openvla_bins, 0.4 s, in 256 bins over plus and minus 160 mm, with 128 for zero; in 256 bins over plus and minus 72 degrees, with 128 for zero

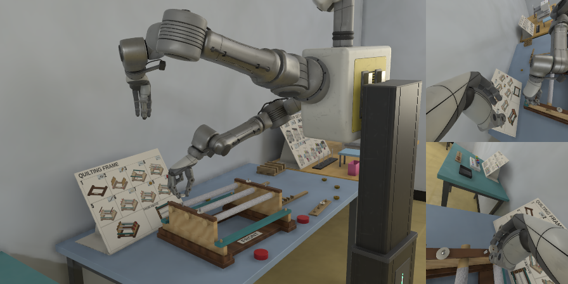R -117 194 1562, 5 97 22, -97 10 -24, 12, tips 16 34 134, 26 64 135, 7 61 135, -11 46 60. L -226 -94 1389, 3 97 22, 9 22 -97, 28, tips 15 -28 134, 25 -73 135, 7 -73 135, -11 -73 131. Base. Camera 739, -3 -97 -22

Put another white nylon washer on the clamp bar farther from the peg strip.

128 136 130 128 128 128 0 128 128 128 128 128 128 128 128 128 128 128 128 129 128 129 128 128 128 70 128 128 128 128 128 128 128 128 128 128 128 128 128 128 128
